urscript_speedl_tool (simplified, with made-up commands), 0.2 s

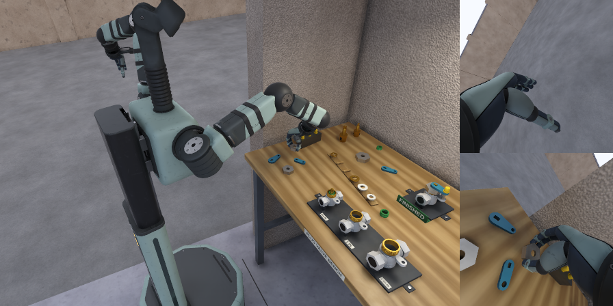R 230 750 1070, 2 100 1, -48 0 88, 31, tips 12 17 104, 20 61 105, 5 62 105, -8 35 48. L -548 491 1411, -1 100 2, 23 2 -97, 81, tips 13 10 103, 18 -89 104, 3 -89 105, -11 -90 102. Base. Camera 810, -4 58 81, 100 7 0

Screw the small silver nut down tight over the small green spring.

right: speedl(in_tool([0.055, -0.193, -0.053, -0.06, -0.03, -1.26]), a=5)
right: rq_move(204)
right: set_thumb([0.000, 0.000, 0.000])
right: set_index([0.000, 0.000, 0.000])
right: set_middle([0.000, 0.000, 0.000])
right: set_ring([0.000, 0.005, -0.004])
left: speedl(in_tool([0.000, 0.000, 0.000, 0.00, 0.00, 0.00]), a=5)
left: rq_move(0)
left: set_thumb([0.000, 0.000, 0.000])
left: set_index([0.000, 0.000, 0.000])
left: set_middle([0.000, 0.000, 0.000])
left: set_ring([0.000, 0.000, 0.000])
set_base([0.000, 0.000, 0.00])
